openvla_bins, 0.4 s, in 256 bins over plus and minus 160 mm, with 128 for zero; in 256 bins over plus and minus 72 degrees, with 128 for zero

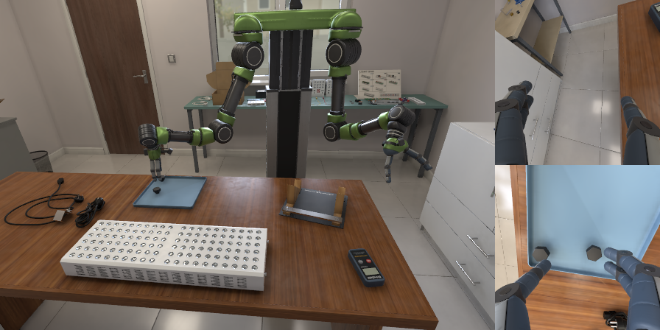R -433 40 1307, 2 89 45, 17 44 -88, 79, tips 0 -49 146, 12 47 147, -12 48 147. L 630 31 1053, 29 92 -25, -91 35 22, 126, tips 0 75 145, 12 -74 147, -12 -74 147. Base. Camera 704, -3 -89 -45

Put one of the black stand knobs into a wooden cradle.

123 143 109 129 123 123 111 128 135 128 128 122 128 128 122 128 128 128 128 128 128 128 255 128 128 128 128 128 128 128 128 128 128 128 128
